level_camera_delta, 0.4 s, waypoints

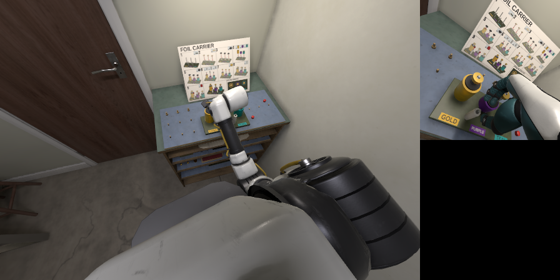R 56 539 481, -1 100 4, -15 -4 99, 24, tips 14 28 124, 24 67 126, 6 66 126, -10 42 58, -22 41 53. Base. Camera 672, 0 86 52, 100 0 0

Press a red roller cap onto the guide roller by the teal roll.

R539440528498506499504t501498500i500502500m500502500r500499505l500499505 B500500500
